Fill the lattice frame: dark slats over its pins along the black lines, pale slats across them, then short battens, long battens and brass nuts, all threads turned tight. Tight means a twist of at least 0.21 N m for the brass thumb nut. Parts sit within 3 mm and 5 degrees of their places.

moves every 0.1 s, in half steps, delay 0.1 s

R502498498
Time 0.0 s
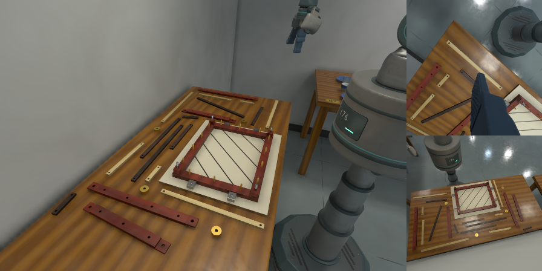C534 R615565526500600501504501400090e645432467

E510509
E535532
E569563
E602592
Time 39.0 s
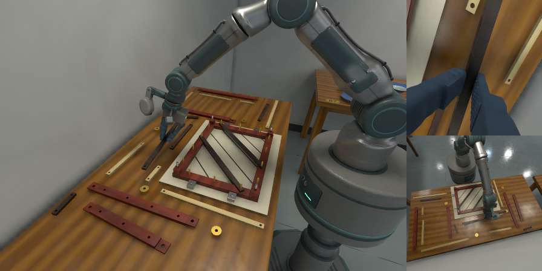C534 R471623431471595506407470520014e565501410

R632486472500460500500
R634496473500460500500
R633500475498460500500
R634500474498460500500
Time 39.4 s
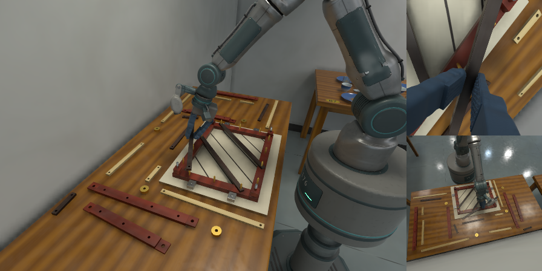C534 R497621426469595498405469493014e581489410

R633506475498460500500
R621514474500464500500
R603522478500468500500
R571520486498478499500
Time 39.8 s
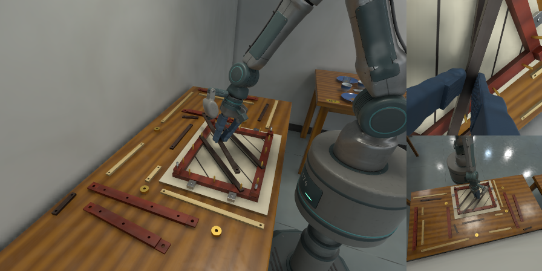C534 R522623421469595490411467469014e592483410

R541514493498488499500
R515506497
R506502497501498498500
hold
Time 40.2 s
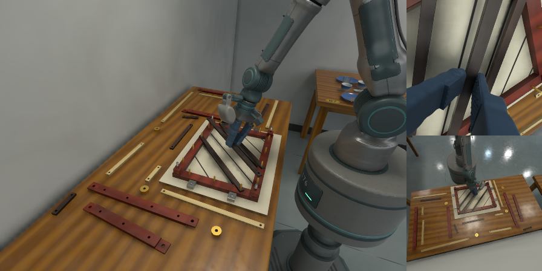C534 R529625420470595487413467463014e593483411

hold
hold
R503504499
R503508499
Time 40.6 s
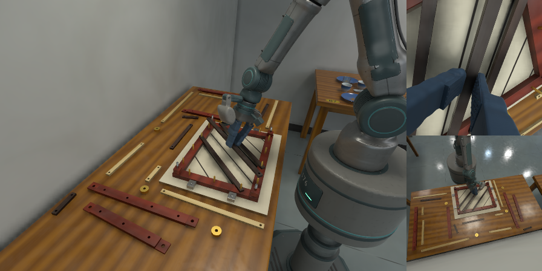C534 R529626420471595487413468462014e592483411

R503510499
R503506499
R503506499
R503506499
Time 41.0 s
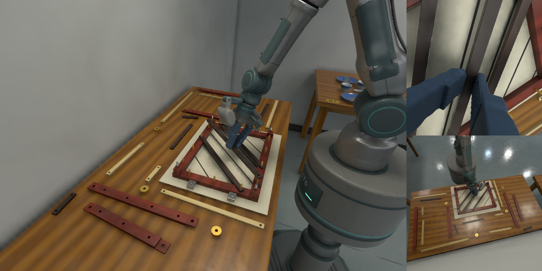C534 R529627420471595487413468462014e591484411

R503508499
R504510497
R504516497
R501522498
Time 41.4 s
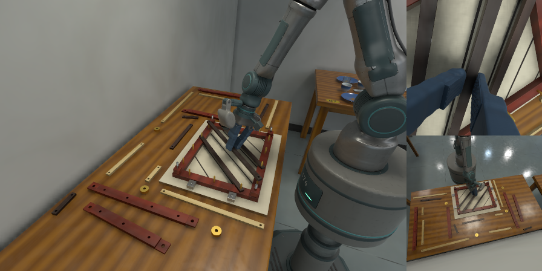C534 R529630420471595487413468462014e589485412

R501524498
R503522499
R503516499
R503508499
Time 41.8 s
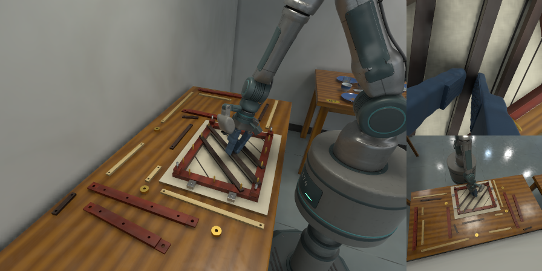C534 R529635420471595487413468462014e584488414

hold
hold
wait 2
R501498498500500500510
R499498497500500500506
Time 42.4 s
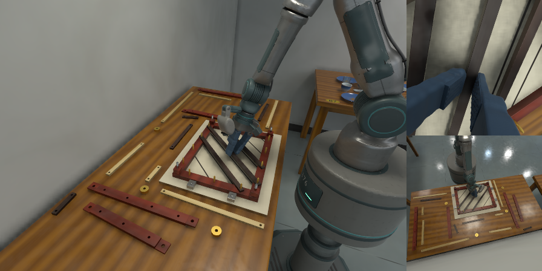C534 R529635420471595487413468462014e584488414

hold
hold
hold
hold
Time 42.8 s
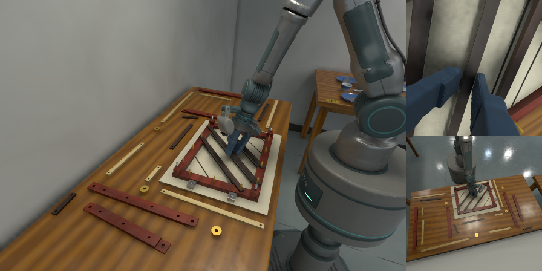C534 R529635420471595487413468462020e584488414

hold
R501492498
R501482498
R498462504502502501500
R492448514
R477450538501506498500
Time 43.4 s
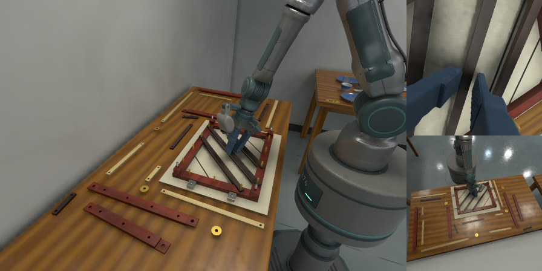C534 R529632420471595487413468462020e587486413

R461464563501512498500
R445482588500518496500
R437494601502520496500
R434498608502520495500
